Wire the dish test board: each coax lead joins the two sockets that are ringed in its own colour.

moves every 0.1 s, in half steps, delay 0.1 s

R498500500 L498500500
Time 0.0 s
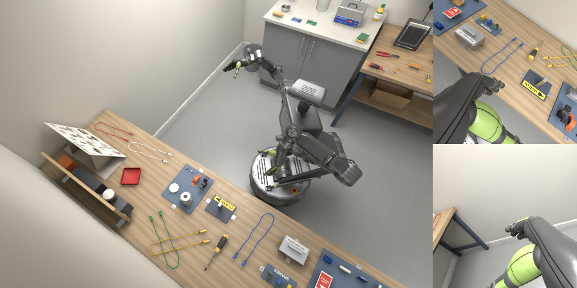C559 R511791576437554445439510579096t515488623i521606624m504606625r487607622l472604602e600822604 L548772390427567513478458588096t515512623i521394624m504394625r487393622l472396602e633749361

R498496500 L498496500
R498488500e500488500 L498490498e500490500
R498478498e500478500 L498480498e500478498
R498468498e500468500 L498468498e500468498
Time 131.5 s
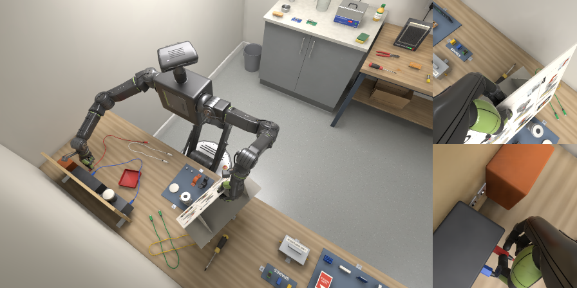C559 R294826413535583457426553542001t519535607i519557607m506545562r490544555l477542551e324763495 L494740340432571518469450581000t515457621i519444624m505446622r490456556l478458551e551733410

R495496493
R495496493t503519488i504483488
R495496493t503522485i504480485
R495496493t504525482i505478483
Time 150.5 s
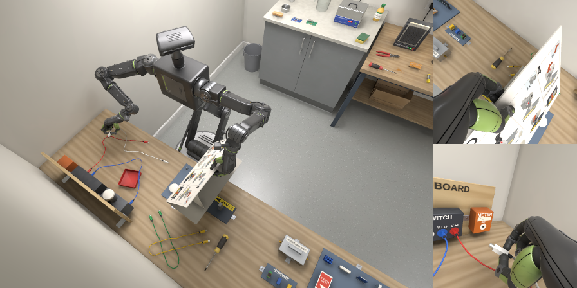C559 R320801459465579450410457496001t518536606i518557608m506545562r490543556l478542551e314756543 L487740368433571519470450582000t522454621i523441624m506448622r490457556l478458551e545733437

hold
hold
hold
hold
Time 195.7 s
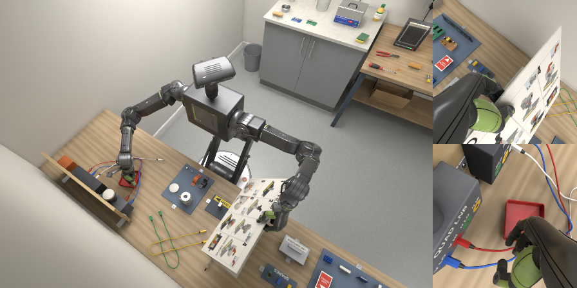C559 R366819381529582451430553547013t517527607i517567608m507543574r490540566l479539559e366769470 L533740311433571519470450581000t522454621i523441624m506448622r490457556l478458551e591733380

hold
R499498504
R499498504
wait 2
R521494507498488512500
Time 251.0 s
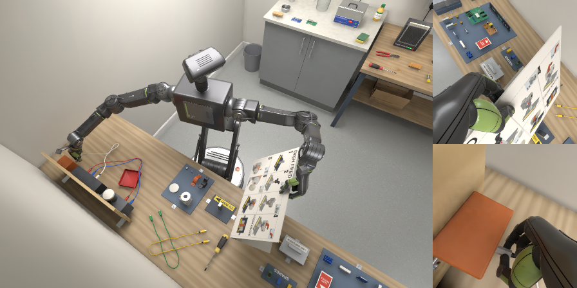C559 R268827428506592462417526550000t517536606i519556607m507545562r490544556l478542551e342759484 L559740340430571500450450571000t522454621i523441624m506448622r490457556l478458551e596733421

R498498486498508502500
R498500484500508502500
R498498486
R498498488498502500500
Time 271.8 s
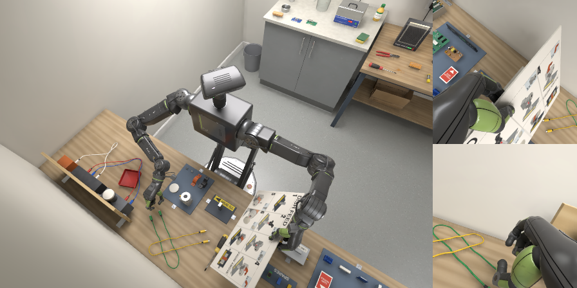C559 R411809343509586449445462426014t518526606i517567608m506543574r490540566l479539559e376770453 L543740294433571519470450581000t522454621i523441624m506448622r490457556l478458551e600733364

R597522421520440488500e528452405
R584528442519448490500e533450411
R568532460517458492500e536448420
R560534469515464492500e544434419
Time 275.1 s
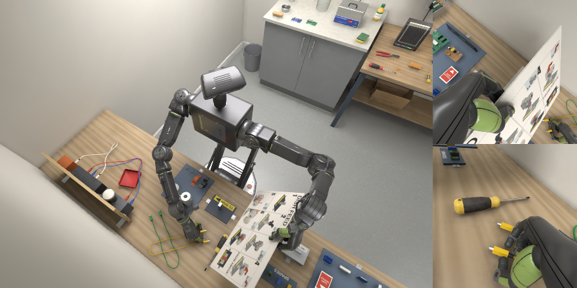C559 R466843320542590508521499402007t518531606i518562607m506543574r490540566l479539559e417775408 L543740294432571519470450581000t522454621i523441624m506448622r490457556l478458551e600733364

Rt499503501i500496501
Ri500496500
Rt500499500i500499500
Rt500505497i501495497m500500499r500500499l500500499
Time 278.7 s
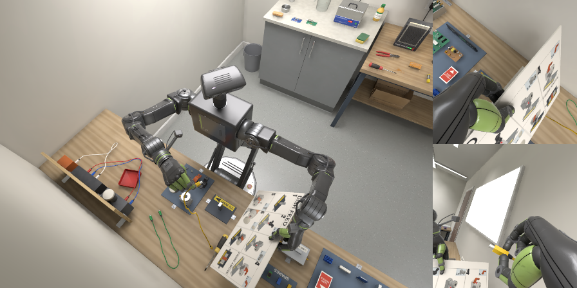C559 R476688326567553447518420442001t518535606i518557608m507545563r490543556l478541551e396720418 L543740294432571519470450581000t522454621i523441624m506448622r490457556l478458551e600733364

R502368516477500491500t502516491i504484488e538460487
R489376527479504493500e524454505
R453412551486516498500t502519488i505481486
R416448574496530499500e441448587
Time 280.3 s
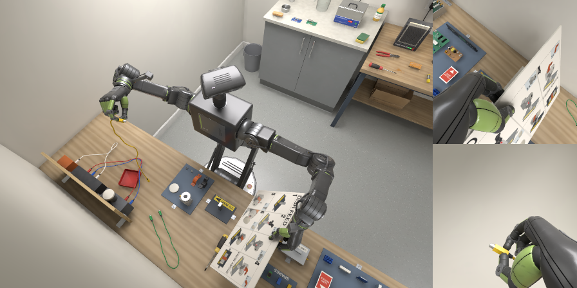C559 R406666381502556417473420446000t518537607i518558608m507545563r490543556l478541551e376709478 L543740295432571519470450581000t522454621i523441624m506448622r490457556l478458551e600733364

R439506549508522501500e502508534
R479502520504508501500
Rt504528477i508471473
Rt503524481i507473477m500500498r500501498l500501499
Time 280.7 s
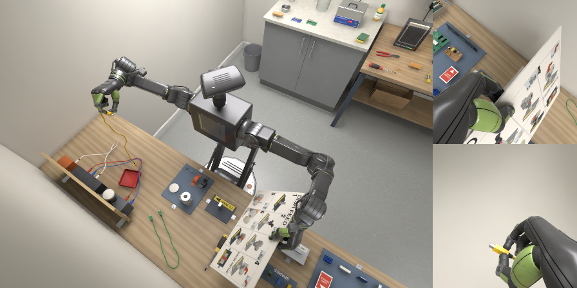C559 R395667389491559420466423447000t518537607i518558608m507545563r490543556l478541551e376712487 L543740295432571519470450581000t522454621i523441624m506448622r490457556l478458551e600733364

R499498504t502521485i506476481l500501498
R464498530504512501500t501517489i505479485m500501498
R422500563508528499500t501513492i504482488
R399500582508536497500t501515490i504482487m500500501l500500501
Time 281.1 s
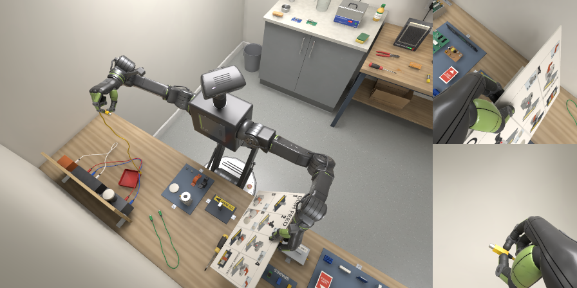C559 R390668393486561422462424447000t518536607i518557608m507546561r490544554l478542549e376712488 L543740294432571519470450581000t522454621i523441624m506448622r490457556l478458551e600733364

R395500583508536497500t501518489i504481486r499500501
R395500580510536497500t502522486i505478483e504510531
R395500578510538497500t503525483i506476480e506506529
R395498578510538497500t503527479i506474476
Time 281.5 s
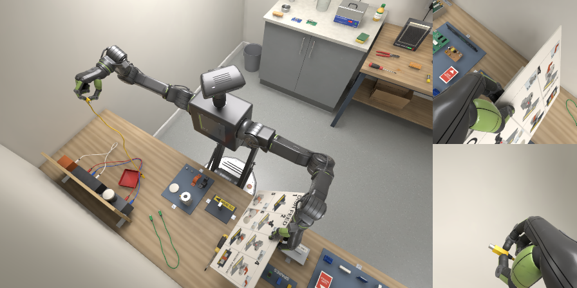C559 R366668410468567433447429455001t518535607i519557608m507546562r489544555l477542550e376715496 L543740295432571519470450581000t522454621i523441624m506448622r490457556l478458551e600733364

R395500578509536495500t504530476i507472473m500500501l501499501
R395500578509536495500t504531475i508471472
R393500579509538495500
R393500579509538495500e503494504
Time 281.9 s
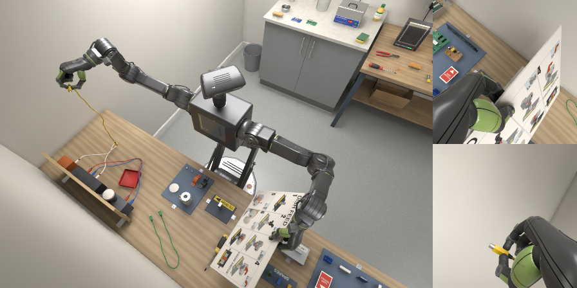C559 R343669427454572448433434466000t518536607i518557608m507546563r489544556l478542551e377717499 L543740295432571519470450581000t522454621i523441624m506448622r490457556l478458551e600733364

R393500577509538493500e504490501
R393500577507536493500e503486494
R394500575507536495500e503486490
R392504577507538495500
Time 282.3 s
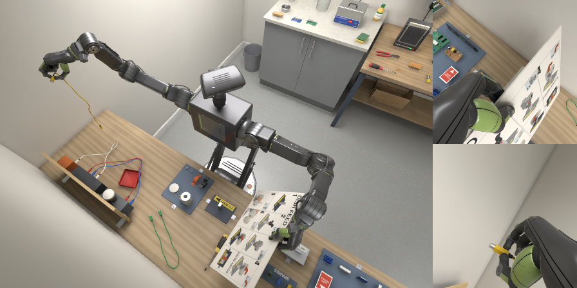C559 R319670445448578466422440482000t518537607i518558608m507546563r489544556l478542551e378715499 L543740295432571519470450581000t522454621i523441624m506448622r490457556l478458551e600733364

R392508577507538493500
R396524572505538493500
R403542562505538493500
R437558536503528494500
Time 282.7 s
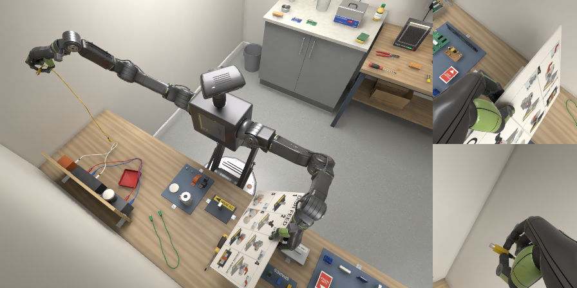C559 R297675461446583484416446502000t518537607i518558608m507546563r489544556l478542551e378711494 L543740295433571519470450581000t522454621i523441624m506448622r490457556l478458551e600733364

R475572509e490544529
R504592486500504500500t504528476
R517614474498504498500t504527477i508470472
R523622463499508496500t504528476i508469471
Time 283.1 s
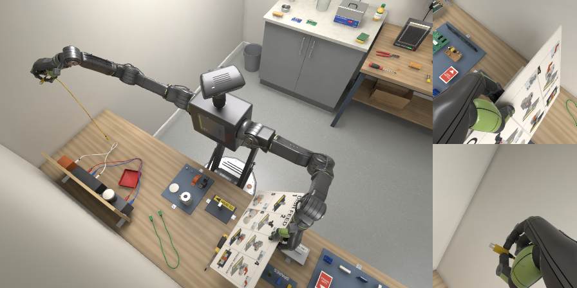C559 R292693462447584490415448510000t518537607i518558608m507546563r489544556l478542551e376719499 L543740295433571519470450581000t522454621i523441624m506448622r490457556l478458551e600733364

R526624453497510492500
R529620449497512492500
R531620449497512492500
R530620451495512491500
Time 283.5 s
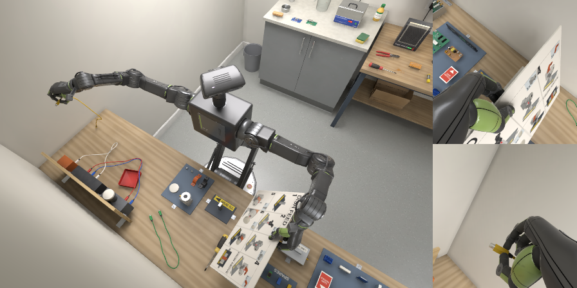C559 R297720452450586493414452518000t518538607i518558608m507546563r489544556l478542551e376732506 L543740295433571519470450581000t522454621i523441624m506448622r490457556l478458551e600733364

R530620451495512491500
R528620451495512491500e499508496
R528620451495512491500
R528618451495512491500
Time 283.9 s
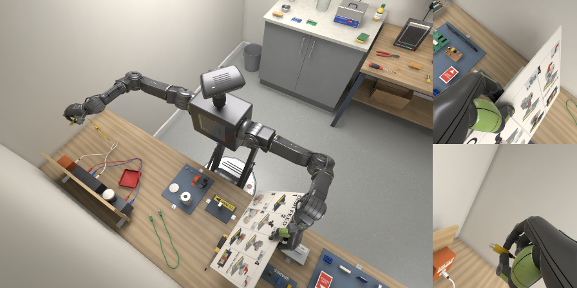C559 R303746440455589494414458527000t518538606i518559608m507546563r489544556l478542551e375736506 L543740295433571519470450581000t522454621i523441624m506448622r490457556l478458551e600733364

R528620451495512491500
R528618451495512493500
R528618451495512493500t504527478i508469471
R528618453495512493500t503524482i507472475m500500499l500501499e483510439
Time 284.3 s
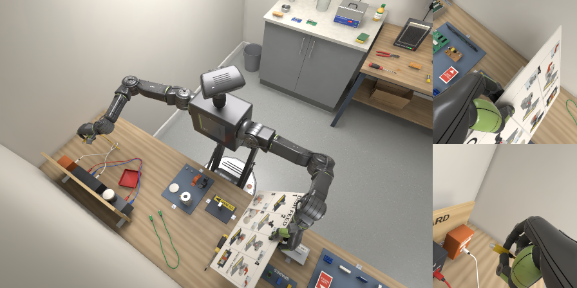C559 R310773429459591495414463536000t518538606i518559609m507546563r489544556l478542551e372738499 L543740294433571519470450581000t522454621i523441624m506448622r490457556l478458551e600733364

R528618453493512493500t503522484i507473477e484510432
R528616453493512493500t502518487i506476481r500500499
R528618453495512493500
R526616453495512495500t503522484i507474478
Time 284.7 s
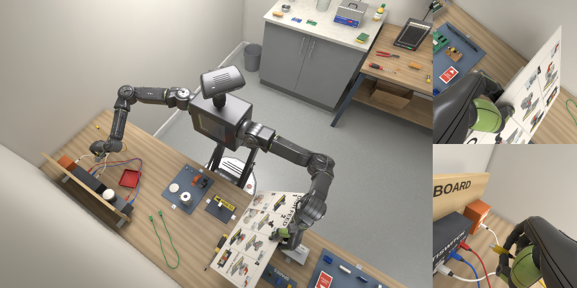C559 R316800418463593495416470546000t518536607i518557608m507546562r489544555l477543550e369741484 L543740294433571519470450581000t522454621i523441624m506448622r490457556l478458551e600733364

R526614453493512495500t503526481i507473476l501499501
R523598459495510495500t504529477i508472472m500500501r500500501e507542430
R518576470495508495500t504530476i508471471e508532440
R510542485
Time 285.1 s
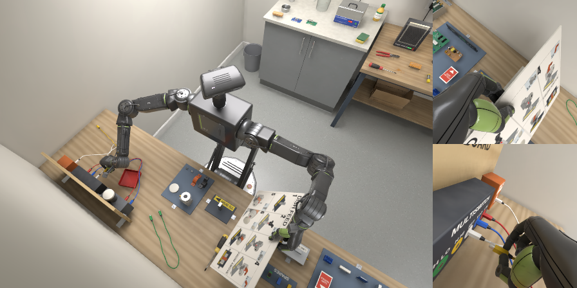C559 R321823408467594494419475553000t518536606i518557608m507546562r490544556l478542551e369751468 L543740294433571519470450581000t522454621i523441624m506448622r490457556l478458551e600733364

R504514497t504529477
Rt503526481i507472475
Rt502522485i506474479m500500499r500500499l500501499
Rt502518488i506477482m500500498r500501498
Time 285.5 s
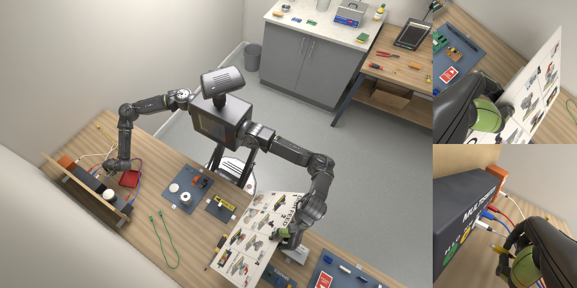C559 R322827406467594493420476555000t518537607i518558608m507546563r490544556l478542551e370754464 L543740295432571519470450581000t522454621i523441624m506448622r490457556l478458551e600733364

Rt501514491i504480486
Rt501513492i504482487r500500499
R498498504
Rt501515492i504483488m500500501r500499501
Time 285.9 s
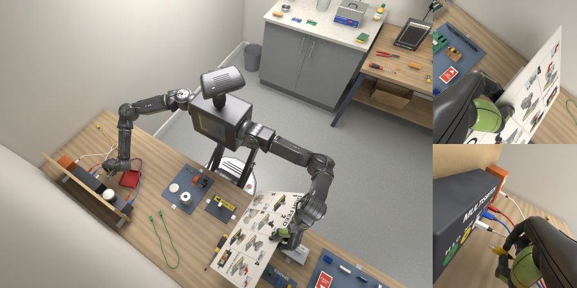C559 R322827406467594493420476555001t518535607i519556608m507546561r490544554l478543550e370754464 L543740294433571519470450581000t522454621i523441624m506448622r490457556l478458551e600733364

hold
hold
hold
hold
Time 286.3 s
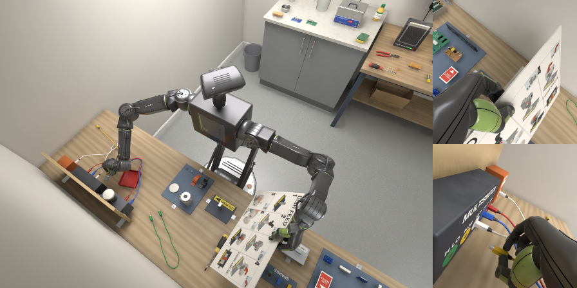C559 R322827406467594493420476555001t518535607i519556608m507546562r490543555l478543550e370754464 L543740294432571519470450581000t522454621i523441624m506448622r490457556l478458551e600733364

hold
R490496485502494498500
R482492467506488497500
R479492461504490497500
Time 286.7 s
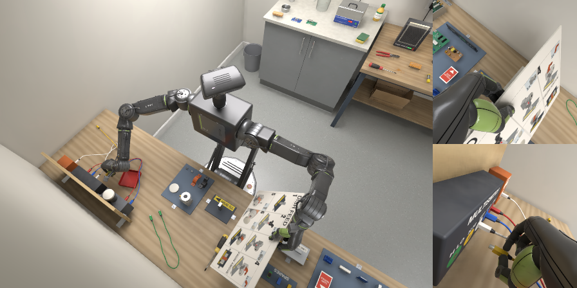C559 R321827404468595494418476552001t518535607i519556608m507546562r490543555l478543550e370754463 L543740295432571519470450581000t522454621i523441624m506448622r490457556l478458551e600733364

R480496467502496498500
R485498478
R492498487
R495498493
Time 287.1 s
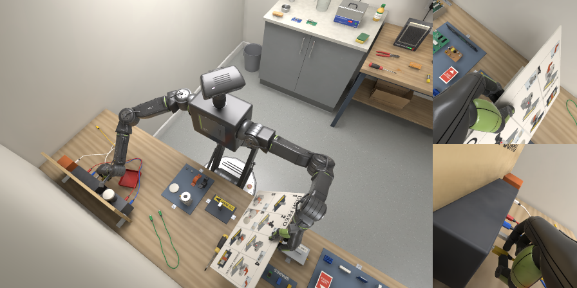C559 R317826397470595495416476549001t518535607i519556608m507546562r490543555l478543550e371755456 L543740294433571519470450581000t522454621i523441624m506448622r490457556l478458551e600733364

R495498493t501518489i504483487m500499501l501499501
R495498493
R495498491t502521487i505480485
R495498491t503524484i506478482
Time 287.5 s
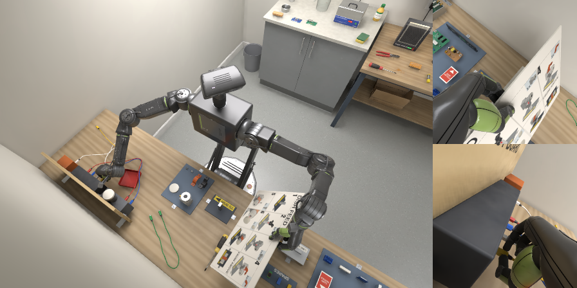C559 R316826396470595495416476549001t518535607i519556608m507545563r490543556l478542551e372755454 L543740295432571519470450581000t522454621i523441624m506448622r490457556l478458551e600733364

R495498491t504527481i506475479
R495498491t505529477i507473475
Rt506532474i508472472
hold
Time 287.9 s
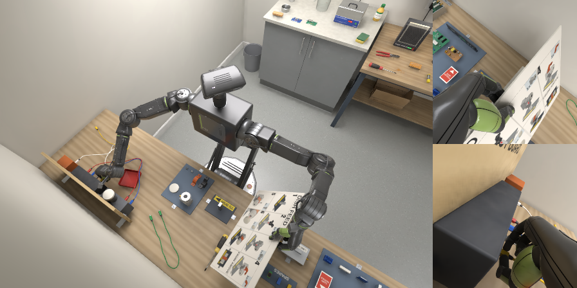C559 R316826396470595495416476549000t517535607i519557608m507545563r490543556l478542551e372756453 L543740295432571519470450581000t522454621i523441624m506448622r490457556l478458551e600733364

Rt506531474
Rt506530475
hold
R497496494
R495496491
R493496489
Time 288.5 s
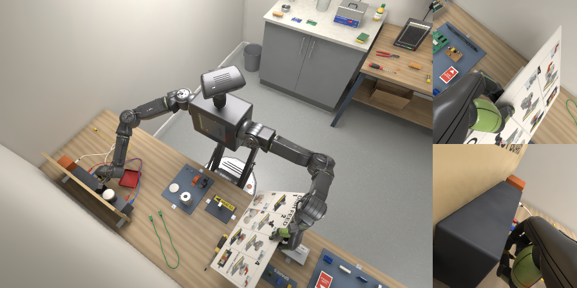C559 R316826395470595495416476549000t517537607i518558608m507545563r490543556l478542551e372756453 L543740295432571519470450581000t522454621i523441624m506448622r490457556l478458551e600733364

hold
hold
hold
R493496489
hold
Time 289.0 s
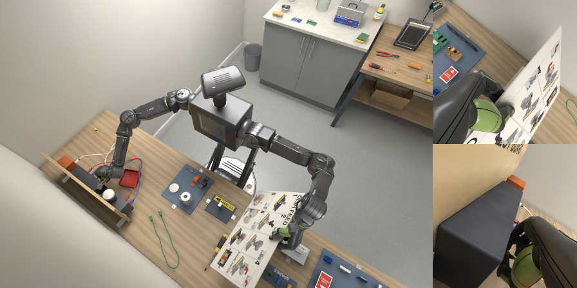C559 R315826395470595495416476549000t517537607i518558608m507545563r490543556l478542551e372756452 L543740295432571519470450581000t522454621i523441624m506448622r490457556l478458551e600733364

Rt507530473i508470474
Rt505524481i506475482
R497496494t502509495i502490496
R499496496t500499500i500501500
R500496498t500497500i500503500
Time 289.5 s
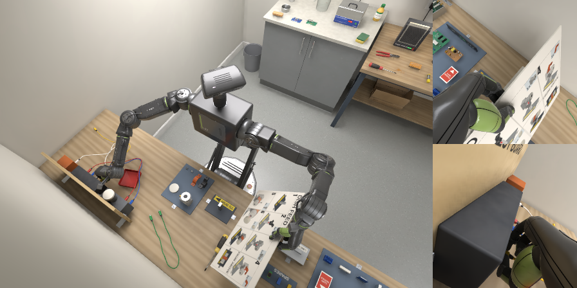C559 R315826395469595495416476549000t516536607i518558608m507545563r490543556l478542551e372756452 L543740295432571519470450581000t522454621i523441624m506448622r490457556l478458551e600733364

Rt500495500i499505499
Rt500489500i498510499m500499505r500498504l500499504
R501494506t501492501i499508500m500498507r500499504l500499503
R510482513t501496499i500503500m500498507r500498507l501498505
